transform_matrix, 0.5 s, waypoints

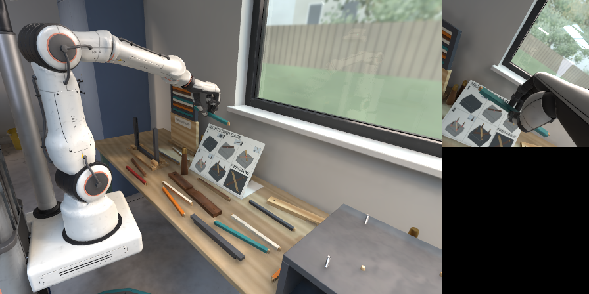R 610 239 1176, 31 13 -94, 93 13 33, 8, tips 21 53 176, 33 82 177, 8 81 177, -14 61 79, -31 59 72. Base. Camera 45 -737 1461, 51 77 -38, 84 -54 5
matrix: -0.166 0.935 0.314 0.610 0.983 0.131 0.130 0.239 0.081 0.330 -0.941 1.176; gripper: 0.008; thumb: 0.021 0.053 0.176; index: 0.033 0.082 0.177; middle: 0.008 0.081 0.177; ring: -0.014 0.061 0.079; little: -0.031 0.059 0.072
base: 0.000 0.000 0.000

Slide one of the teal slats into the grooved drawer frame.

matrix: -0.166 0.935 0.314 0.610 0.983 0.131 0.131 0.238 0.081 0.330 -0.940 1.176; gripper: 0.000; thumb: 0.023 0.080 0.165; index: 0.032 0.069 0.172; middle: 0.008 0.068 0.171; little: -0.030 0.059 0.073
